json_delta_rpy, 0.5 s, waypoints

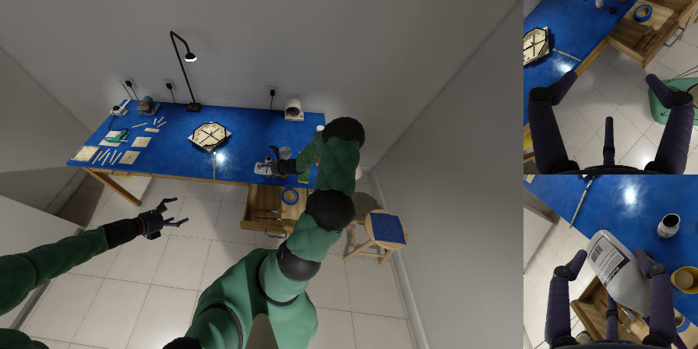R 475 -428 914, 71 21 -67, 31 -95 4, 75. L 476 45 1004, 14 -76 -63, -95 -27 12, 102. Camera 30 -46 1722, 44 -35 -83, -62 -78 0

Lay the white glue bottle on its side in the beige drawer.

{"right": {"position": {"x": -30.2, "y": 52.6, "z": -145.0}, "rotation": {"roll": 23.1, "pitch": 9.5, "yaw": -16.8}, "grip": 0.64}, "left": {"position": {"x": 0.1, "y": -0.2, "z": -0.1}, "rotation": {"roll": -0.1, "pitch": -0.1, "yaw": 0.0}}}
